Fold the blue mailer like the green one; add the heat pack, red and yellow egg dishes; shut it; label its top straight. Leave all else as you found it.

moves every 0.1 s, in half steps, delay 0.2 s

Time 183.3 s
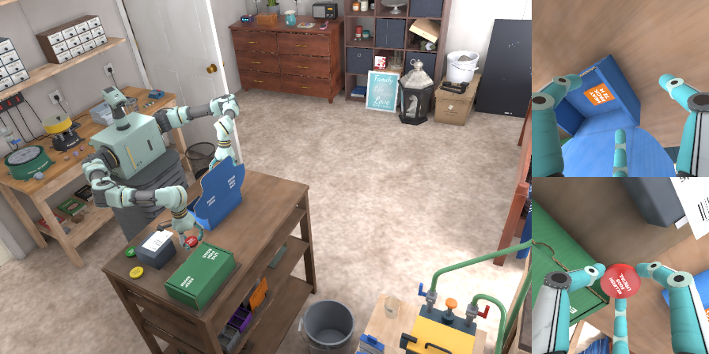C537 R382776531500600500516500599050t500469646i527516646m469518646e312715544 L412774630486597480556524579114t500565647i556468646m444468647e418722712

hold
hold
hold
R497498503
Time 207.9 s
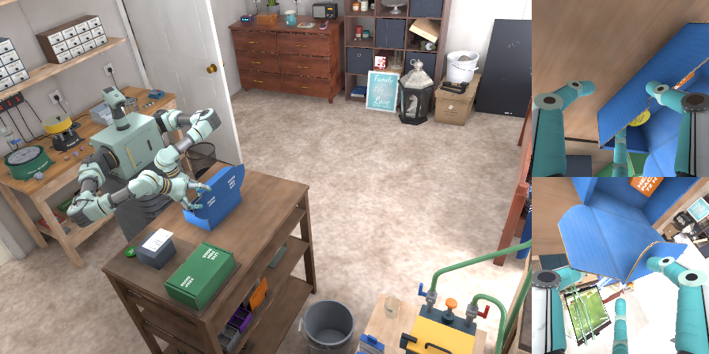C537 R398748564570563535530431565078t500453647i542523647m460523647e289728533 L371787605529595489575485565077t500547646i541477647m460477646e401714661

L503492492500480500500
L504474489500472500500m502499500
L504450489499472502500m500499500
Rt500500501i496495500 L517430506489482507500m498500500
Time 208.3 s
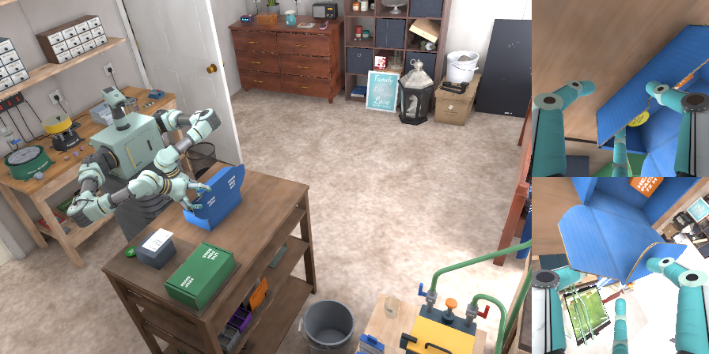C537 R398748565570563535530431565078t500453646i541524646m460523647e289728533 L371786604530595492570484570076t500547646i541477647m462476646e399714659

L543424533472490513500m497501500
L573422557456496520500
R502498505 L591424572446498525500
Ri499495500 L598424576443500528500e576556717
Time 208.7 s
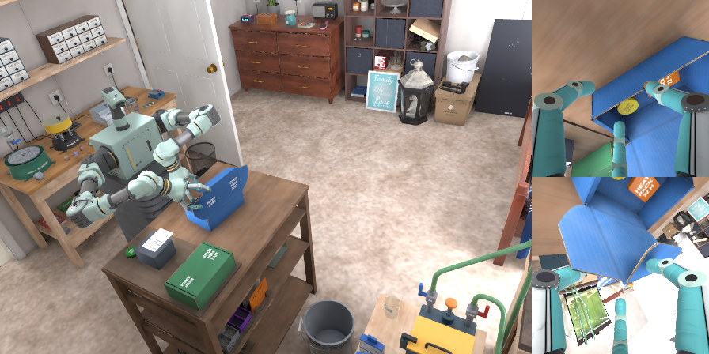C537 R397748564570563535530430565077t500453647i539524646m460523647e289729533 L374775605527596488562492578077t500547646i541477647m461476646e403710666

L598426576442502530500e549570720
L596424574442502530500
Ri500496501 L596426574442500530500
Ri500497501 L599426562448500526500
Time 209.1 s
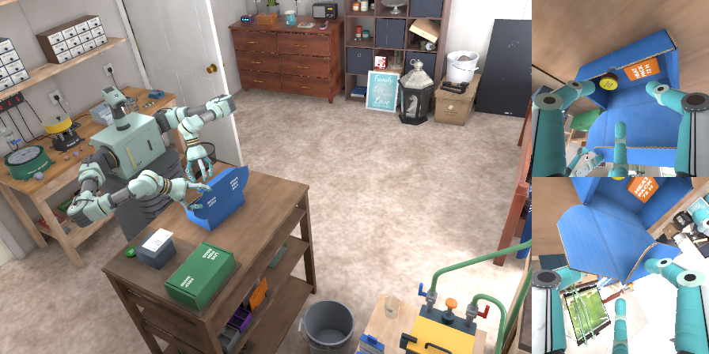C537 R398748565570563535530430565076t500453647i539522646m460523647e289729533 L393759619508586450559536572078t500547646i541477647m460477646e418722716

Ri501497501 L602430542456500522500
L604432508469502514500
L607438475484500509500
Ri501498500 L598444447
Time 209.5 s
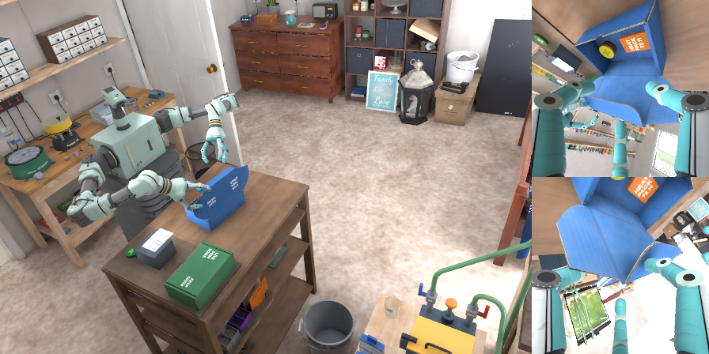C537 R398748565570563535530431565077t500453647i539522647m460523647e289729533 L412745628495566425551566555078t500547646i541477647m460477646e415733738

Rt500501500 L581458432
L552474429
L523492436
Ri500498500 L505500453
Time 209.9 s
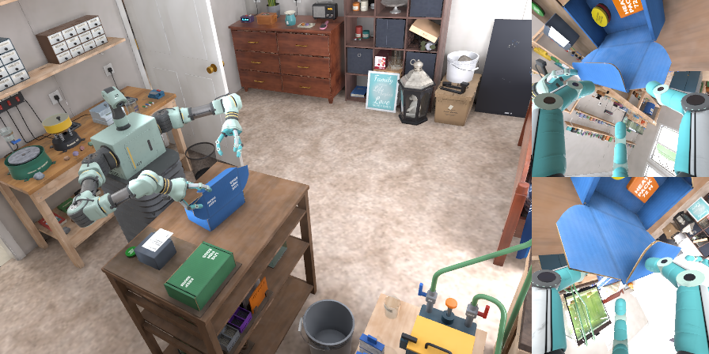C537 R398748564570563535530430565077t500453647i541523647m460523647e289729533 L430736618493563422549570552078t500547646i541477647m460477646e418729724

Ri500498499 L498502476
Rt500500499
hold
hold
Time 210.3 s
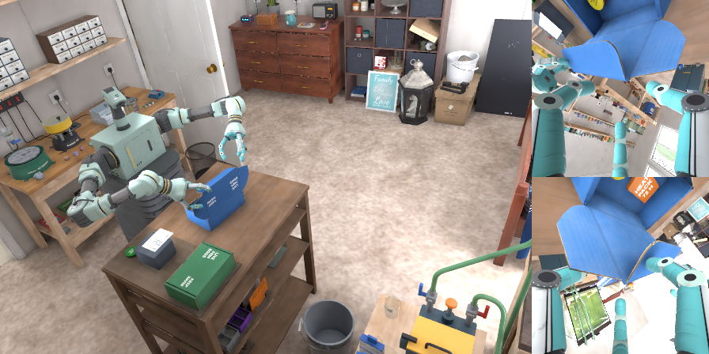C537 R398748564570563535530430565077t500454647i541523647m460523647e289729533 L432736610493563422549570552078t500547646i541477647m460477646e418728718

L497498501
hold
Rt500499501 L496498499
Ri499497501
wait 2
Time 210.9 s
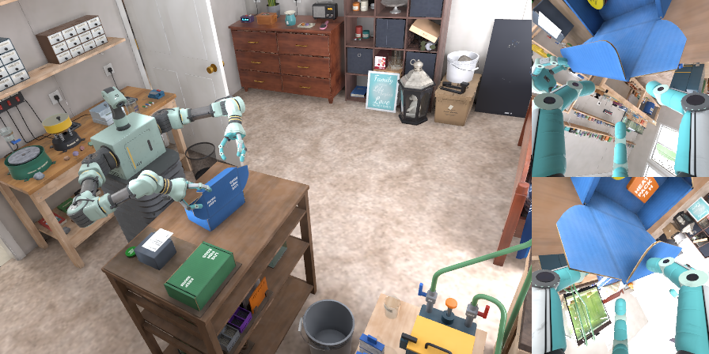C537 R398748565570563535530430565078t500454646i541524646m460523647e289729533 L431736610493563422549570552078t500547646i541477647m460477646e418728718

L503506492500506500500
L507518486500512500500
L513530477500518500500
L515538478500518500500
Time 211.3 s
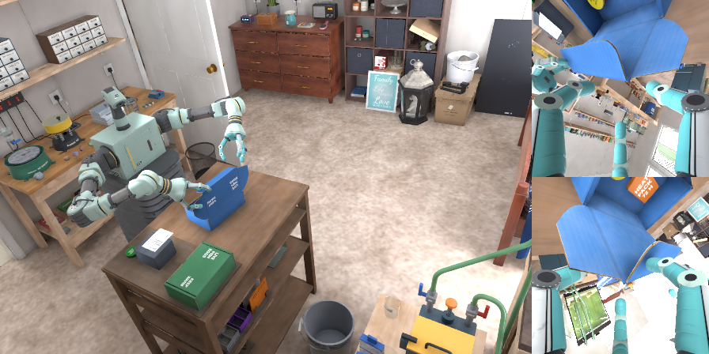C537 R398748565570563535530430565078t500453647i541523647m460523647e289729533 L432737609492563423550570551078t500547646i541477647m460477646e419729717

Ri499497500 L508538484500514500500
R499500502 L501538496
R496502505502508501500 L493530506500500500500
R493504508504516506500t500501500 L486524514505494504500
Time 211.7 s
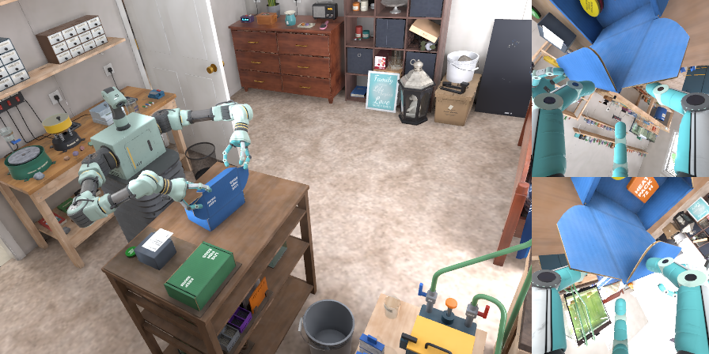C537 R398748564570563535530430565078t500453647i541523647m460523647e289729533 L434745605483563424555570546078t500547646i541477647m460477646e419733712

R488512509516528521500 L485522518517480519500t500500501
R485522507527538538500i498498500 L486526520530466534500
R483526511538544546500e523476508 L485526518538460546500
R485524518542542547500i496499500 L478524513539460551500i499501500
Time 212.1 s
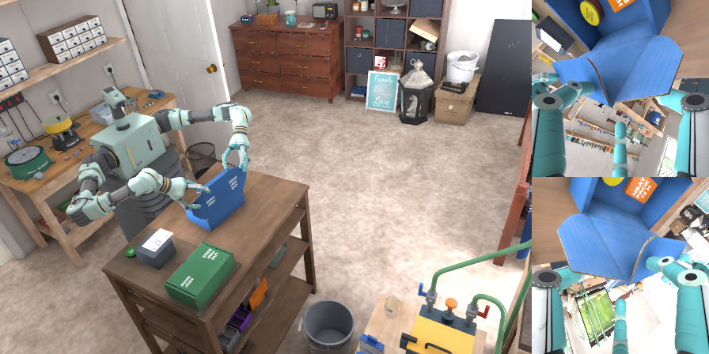C537 R396750566566568530548430553078t500454647i542522647m460523647e290727533 L431750608484568428542570558078t500547647i541476646m460477646e419733714

R488518527541534540500 L470518506532468546500
R491514537533524531500t500498500i495501500 L463514501524476539500
R493510542526512516500t500496500 L458510497511488528500i497499500
R495508543520504503500i495502500 L456508497499496519500t500502500i496499501
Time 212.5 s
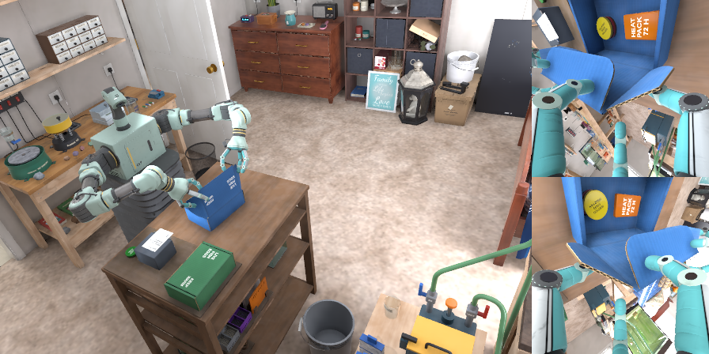C537 R393754569554577535575437523076t500456647i542521647m460523647e294724535 L427754610477577440507563578077t500546647i543477646m460477646e419730710

R496506539515500495500i496502500 L461506496491502512500
R496504533511500493500i497502500 L469504497490502509500
R496502522507500494500i497502500 L479502499
hold
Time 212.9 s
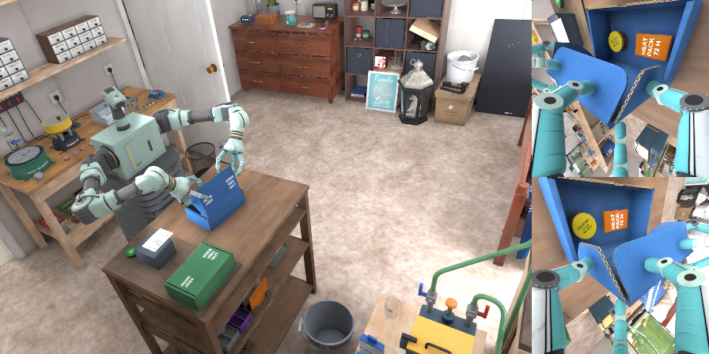C537 R392756575554574541575436516077t500452646i539523646m460523647e294726534 L421756610471574439500564577078t500547647i540477647m460477646e419733710

Ri499501501
Ri500501501 L496498499498500499500
hold
R499502508499496497500t500501500i501500500 L493502502497504497500
R493508514497488497500i501500500 L485508505498512495500i500500499
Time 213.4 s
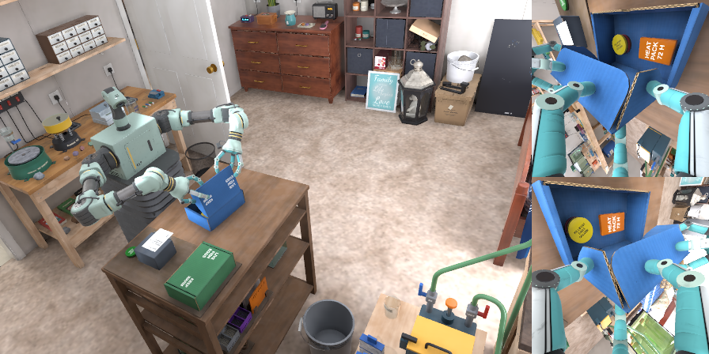C537 R392756577555572542574435515077t500452647i538524647m460523647e293728534 L419756610470572438499565576077t500548647i539476647m460477646e419735711

R485516522493476495500 L475516510497522490500
R479522528489468494500t500501500i501499500 L465524515497532486500
R477528534481460493500i501499500 L460530517497538480500t500499499i501501500
R476532536472456494500t500502500i501499500 L458534515500542470500
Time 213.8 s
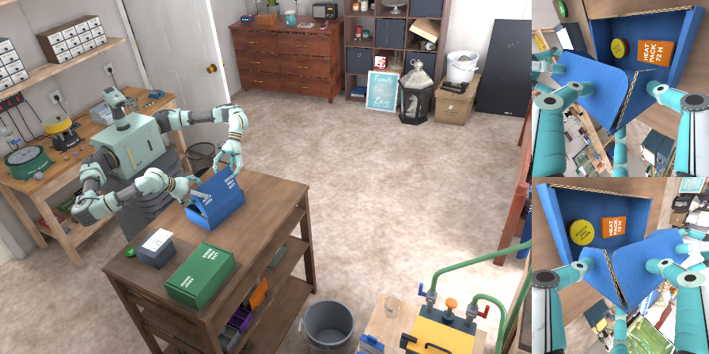C537 R390758579552573545571434524078t500452646i540525647m460523647e293730534 L417758611467573440508566575078t500548647i540476646m460477646e419736712

R481536535462456499500 L460536511506544462500i500501501
R484536532452456504500i500499500 L463536508514544452500
R486538531445460510500 L466538507521540448500t500498501
R490538528441468517500 L469540503528534446500
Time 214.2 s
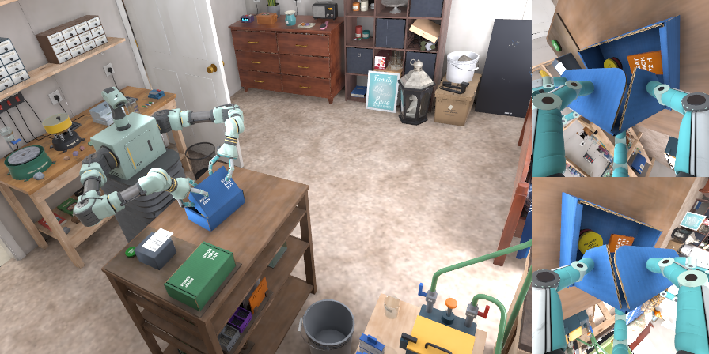C537 R386765585541580543559441555078t500453646i541524647m460523647e297727536 L410765614467580450540560570079t500548646i542476646m460477646e419734710

R493536525444478518500i499499500 L473538503531524450500i498502500
R494530521453486519500t500502500 L478532501529516457500
R494522515467492514500i499499500m501500500 L485522501520510469500m502500500
R497512509484496509500i498499500 Lt500494499i493502499m508503500
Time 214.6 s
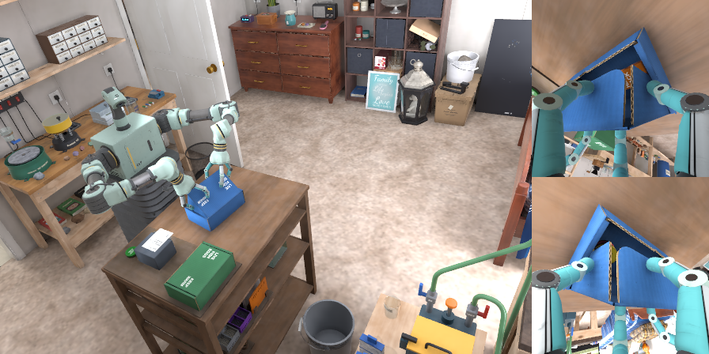C537 R384772589528594521550467580080t500452647i542524647m458524647e307718541 L406772616485594469567533567080t500549647i542476647m459477646e418726704

Rt500504500m503500500 L496504500504502495500t500493499i491504499m510504500
hold
R499502502499500502500m504500500
Ri498499499
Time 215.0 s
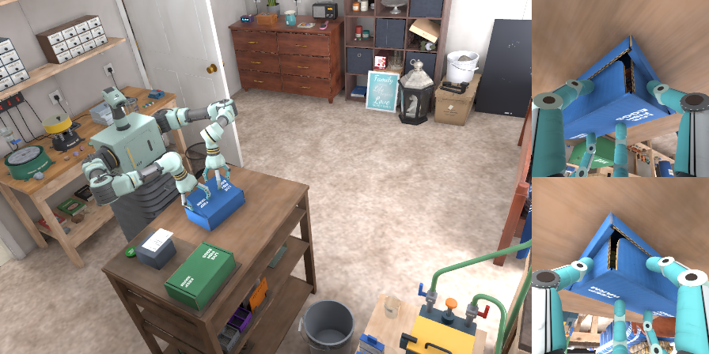C537 R383775590522597508549482586080t500452647i542523647m457524646e313714545 L405775616497597477573518566080t500548647i542477647m458477646e417722699

Rt500504499m504499500
Lt500495499i494502499m508503499
R495504502496502505500t500504499i498500500m505499500 L497504501506502496500t500496499i495501499m507503499
R492510504492504510500 L496510505513502494500m506502500
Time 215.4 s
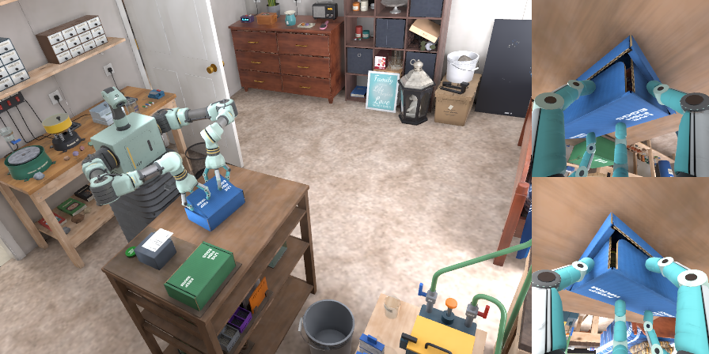C537 R383775590522597507549483586079t500452647i541523646m458524646e313714545 L405775616497597477573518566079t500548647i541478647m458477646e417722699

R488516504491504524500 L495516509527502495500t500497500i496501499
R486518503493502538500i498500500m505497500 L496518511539502499500t500498500m505503500
R488520504494502538500t500501500m505496500 L497520509540500502500t500500501i497500500m504504500
R493518502497500531500t500498500i498500500m506495500 L498520506531500503500t500502500i499499500m501502500
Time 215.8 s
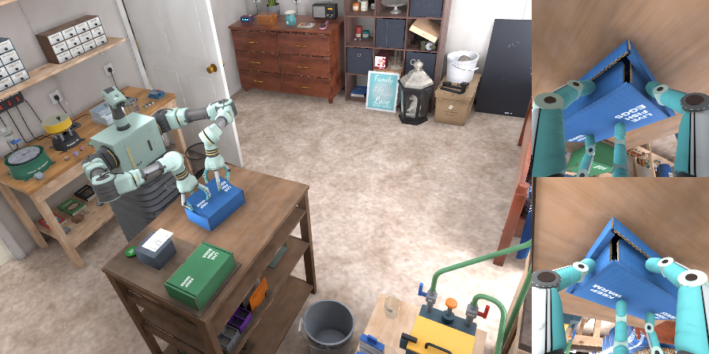C537 R382776590516599503551489585078t500455646i541523646m458526646e315712547 L404777617500599484573511567078t500546646i541477647m458475646e416720696

R497512503498500518500i499500500 L499512504519500501500m500501500
R497502503499500508500t500497501i501500501m502497501 L497502503m500501501
R495490502i501500500 L497490503i501500500
R496476500i501500500 L497476501
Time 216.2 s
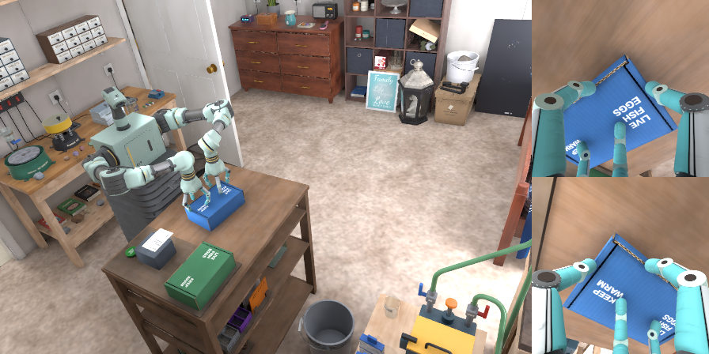C537 R380779590496600500552502585075t500454646i539523646m462523646e323710553 L404779618499600504574498568078t500547646i540477647m459476646e413716686

R498462499m501499501 L500464500
R499460502m498501500 L497460501
R497472503m497502500 L497470503
Rm497502499 Lm500499500
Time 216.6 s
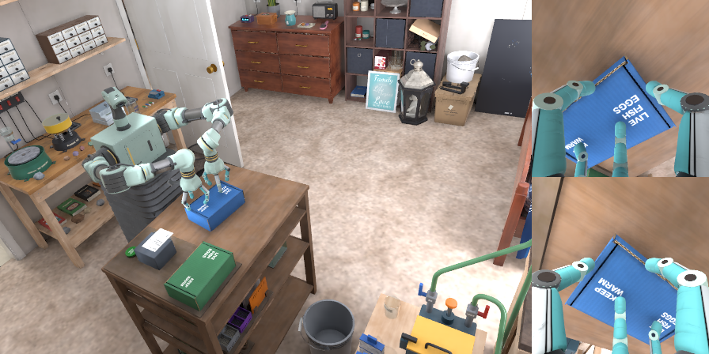C537 R380776590495600500552503585075t500453647i540523647m463521647e323708554 L404776619499600505573497568077t500547646i541477646m460477647e412714686

hold
R500498500
hold
L497498501 B496500500
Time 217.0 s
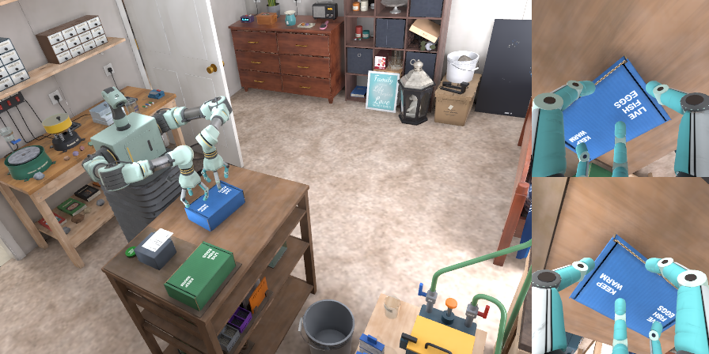C537 R380773590495600500552502585078t500453647i540523647m460523647e322706554 L404773619499600505573497568077t500547646i541477646m460477647e412712686

B485500500
B470500500
B456500500
B447500500
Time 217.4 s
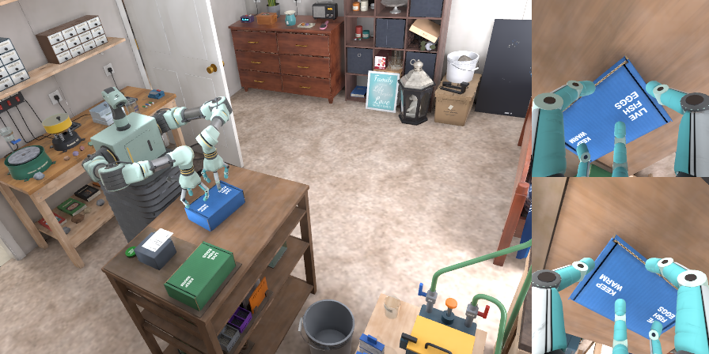C537 R379774591494600501552502585078t500453647i540523647m459523646e320706556 L403774619499600506574497568077t500547646i541477646m460476647e410712687

B443500500
B446500500
B455500500
B469500500
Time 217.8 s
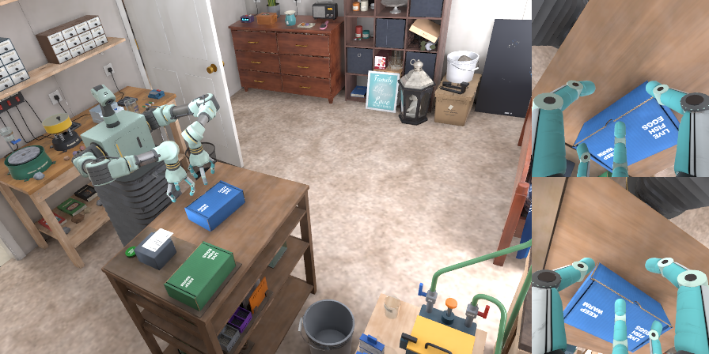C537 R357772605495600500552502585078t500453647i540523647m459523646e298706570 L381772634500600505574497568077t500547646i541477646m460476647e388712702

B485500500
hold
hold
hold
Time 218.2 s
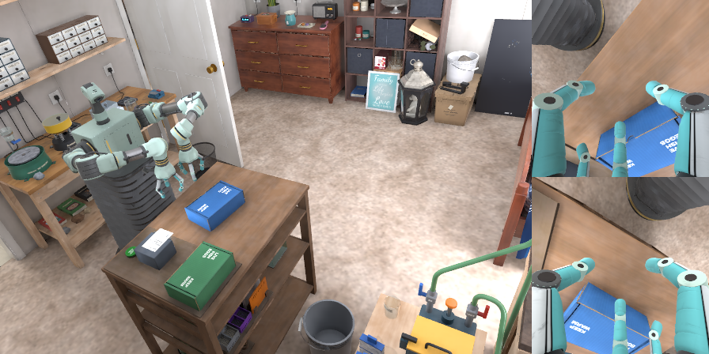C537 R347772612495600500552503585078t500453647i540523647m459523646e291707575 L372772640499600505573497568077t500547646i541477646m460476647e380712706

hold
hold
hold
hold
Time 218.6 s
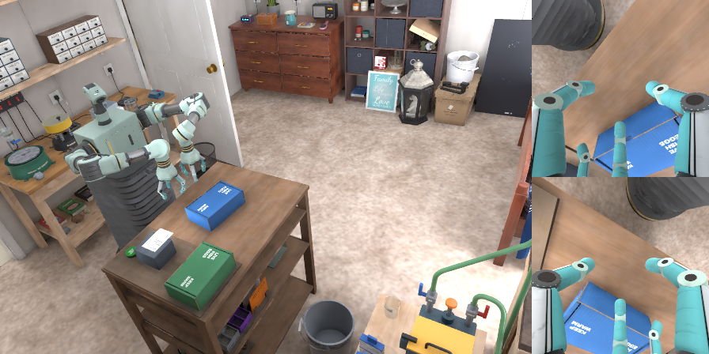C537 R349773610495600500552502585078t500453647i540523647m459523646e291706575 L373773639499600505574497568077t500547646i541477646m460476647e381712706

hold
hold
hold
hold
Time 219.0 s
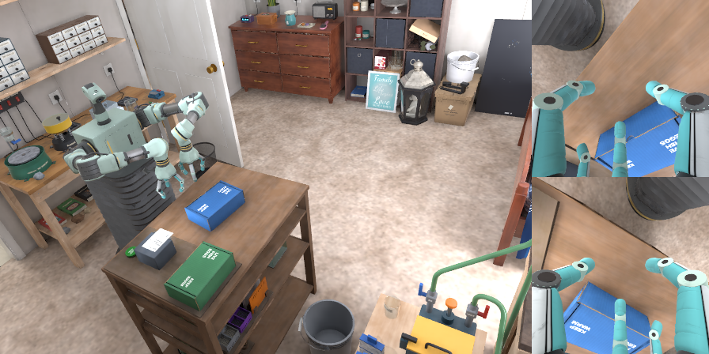C537 R349773611495600500552502585078t500453647i540523647m459523646e291706575 L373773639499600505573497568077t500547646i541477646m460476647e381712707

R486468510t500506500i495497500m505497500 L511472493500502500500t500494500i495503500m505503500
R477440511t500512500i490494500m510494500 L527450484500510500500t500488500i490506500m510506500
R473418480t500512500i490494500m510494500 L543448492497534501500t500488500i490506500m510507500
R474416437t500513500i490494500m510494500 L552464510497564501500t500488500i490506500m511507500
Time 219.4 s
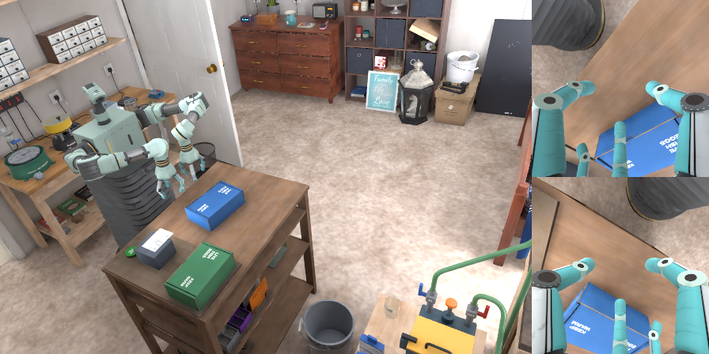C537 R348772611495600500552503585076t500454647i540523647m460523646e291706575 L373772639499600505574497567076t500546646i540477647m461477647e380711706

R480420399i490494500m510494500 L557478525497584501500t500489500i490506500m510506499
R484428388t500506500i496497500m504498500 L557482530496594500500t500494499i492504498m508505498
R488446406t500504500i495497500m504498500 L558486532495596502500t500498500i498501500m503502500
R491464437t500504499i497498499m503499499 L558488534497596501500t500496499i495502499m505503499
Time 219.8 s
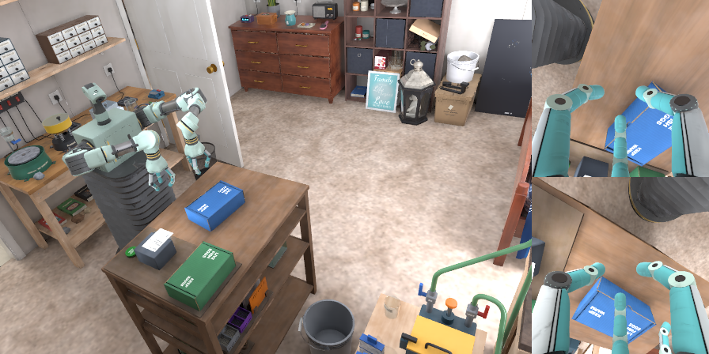C537 R343755599495600500552502585045t500470647i526515647m473515647e279695572 L384764640500600504595499531043t500529647i526485647m474485647e379705709

R495482473t500507497i492496497m508496497 L558488534497596501500t500489496i487507495m513507494
R496492492t500502499i498499499m501499499 L556488533496596499500t500498500i498501500m503501500
Rt500499501i501501501m500500501 L549488529496584499500t500495498i493504497m507504497
L539490523498566499500t500505502i506497503m493496503
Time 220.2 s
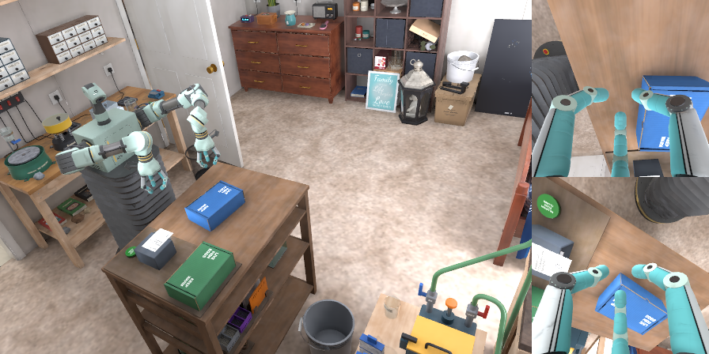C537 R342749588495600501552502585036t500475646i522513646m477513646e276693571 L394762645499600502597501477031t500524645i521488645m480489645e380703714

Rt500498501i502501501 L520492514498540499500t500504502
Lm493496503
hold
hold
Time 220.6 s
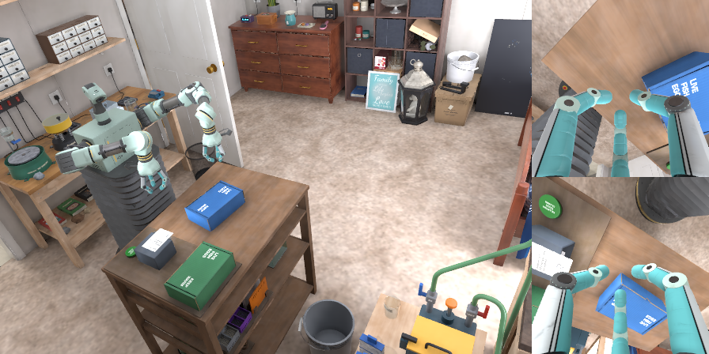C537 R342749588495600500552502585037t500474647i523513647m477513647e276693571 L402761650500600500577500436033t500525646i521488646m479488646e380703717

hold
hold
hold
R498498499
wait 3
R497498501
hold
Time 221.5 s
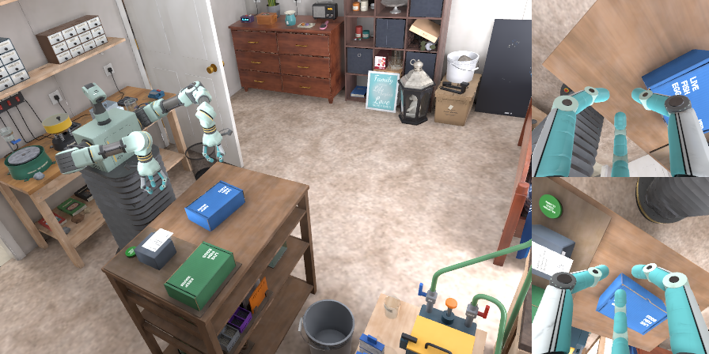C537 R342749587495600500552502585037t500473647i523513646m477513647e276693571 L402761650500600500577500436036t500526647i522487646m477487647e380702717

R500500506503498499500
R502504511505496498500
R505506517510496495500
R507508522514494492500e504512495
R509508527518492492500e503516492
R511510534521490491500e503518492
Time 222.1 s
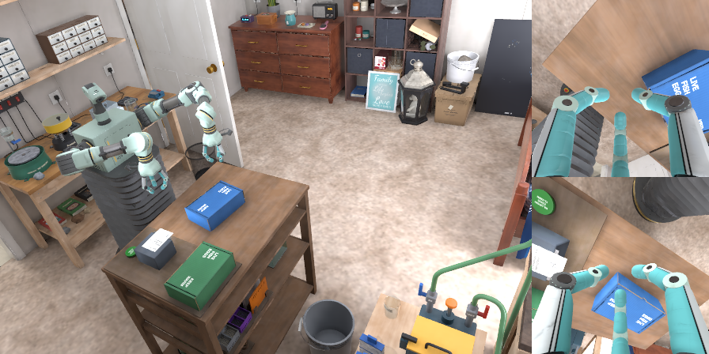C537 R343751590498600506550496587037t500473647i523513646m477513647e276695570 L402761650500600500577500436036t500526647i522487646m477487647e380703717

R513510539524490487500e502526488
R515508546527490484500e501530485
R517504551532492482500e500534483
R520500556535492481500e500536483
